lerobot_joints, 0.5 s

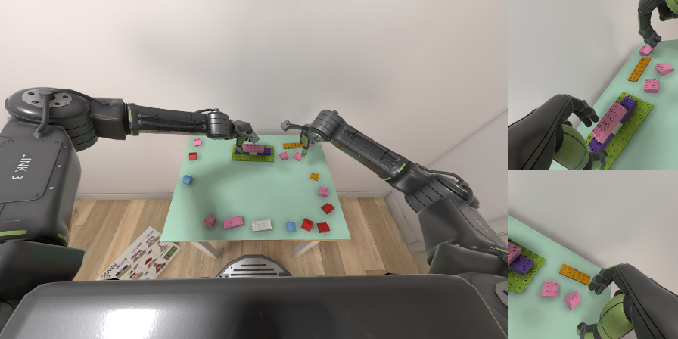R joints 53 40 -58 102 31 -83 61, 547 -204 850, -1 -2 -100, 98 -19 -1, 54, tips 15 12 124, 23 81 125, 7 82 126, -10 40 66, -22 39 59. L joints 93 25 -115 93 48 -41 70, 564 28 853, 8 -4 -100, -90 42 -9, 45, tips 15 -17 124, 24 -77 126, 7 -77 125, -10 -40 66, -21 -39 60. Torso joints 391. Base. Head -1 55. Camera 96 -2 1349, 57 -1 -82, -2 -100 0
{"right_j1.pos": 52.6, "right_j2.pos": 40.3, "right_j3.pos": -58.5, "right_j4.pos": 102.2, "right_j5.pos": 31.1, "right_j6.pos": -83.4, "right_j7.pos": 61.1, "right_grip.pos": 56, "right_thumb_x.pos": 14.8, "right_thumb_y.pos": 12.3, "right_thumb_z.pos": 124.5, "right_index_x.pos": 23.4, "right_index_y.pos": 80.8, "right_index_z.pos": 125.4, "right_middle_x.pos": 6.8, "right_middle_y.pos": 81.6, "right_middle_z.pos": 125.7, "right_ring_x.pos": -9.8, "right_ring_y.pos": 40.0, "right_ring_z.pos": 66.0, "right_little_x.pos": -21.5, "right_little_y.pos": 38.9, "right_little_z.pos": 59.2, "left_j1.pos": 93.0, "left_j2.pos": 24.5, "left_j3.pos": -115.0, "left_j4.pos": 93.0, "left_j5.pos": 47.8, "left_j6.pos": -41.0, "left_j7.pos": 70.1, "left_grip.pos": 47, "left_thumb_x.pos": 14.6, "left_thumb_y.pos": -16.9, "left_thumb_z.pos": 124.4, "left_index_x.pos": 23.6, "left_index_y.pos": -77.2, "left_index_z.pos": 125.7, "left_middle_x.pos": 6.5, "left_middle_y.pos": -77.4, "left_middle_z.pos": 125.2, "left_ring_x.pos": -9.7, "left_ring_y.pos": -40.0, "left_ring_z.pos": 66.0, "left_little_x.pos": -21.0, "left_little_y.pos": -38.7, "left_little_z.pos": 60.1, "t1.pos": 391.5, "forward.pos": 0.0, "left.pos": 0.0, "turn_left.pos": 0.0, "pan.pos": -0.9, "tilt.pos": 55.0}

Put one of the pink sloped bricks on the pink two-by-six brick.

{"right_j1.pos": 52.6, "right_j2.pos": 28.8, "right_j3.pos": -59.5, "right_j4.pos": 88.3, "right_j5.pos": 20.2, "right_j6.pos": -93.5, "right_j7.pos": 79.7, "right_grip.pos": 56, "right_thumb_x.pos": 15.0, "right_thumb_y.pos": 12.0, "right_thumb_z.pos": 124.5, "right_index_x.pos": 23.4, "right_index_y.pos": 81.0, "right_index_z.pos": 125.4, "right_middle_x.pos": 6.8, "right_middle_y.pos": 81.8, "right_middle_z.pos": 125.7, "right_ring_x.pos": -9.8, "right_ring_y.pos": 40.0, "right_ring_z.pos": 66.2, "right_little_x.pos": -20.7, "right_little_y.pos": 38.8, "right_little_z.pos": 59.3, "left_j1.pos": 105.6, "left_j2.pos": 37.4, "left_j3.pos": -131.1, "left_j4.pos": 109.8, "left_j5.pos": 72.9, "left_j6.pos": -17.8, "left_j7.pos": 25.6, "left_grip.pos": 48, "left_thumb_x.pos": 15.1, "left_thumb_y.pos": -17.0, "left_thumb_z.pos": 124.4, "left_index_x.pos": 23.5, "left_index_y.pos": -77.3, "left_index_z.pos": 125.7, "left_middle_x.pos": 6.5, "left_middle_y.pos": -77.5, "left_middle_z.pos": 125.1, "left_ring_x.pos": -9.7, "left_ring_y.pos": -40.0, "left_ring_z.pos": 65.8, "left_little_x.pos": -20.7, "left_little_y.pos": -38.7, "left_little_z.pos": 60.1, "t1.pos": 388.5, "forward.pos": -0.1, "left.pos": 0.0, "turn_left.pos": 0.0, "pan.pos": -1.1, "tilt.pos": 54.9}
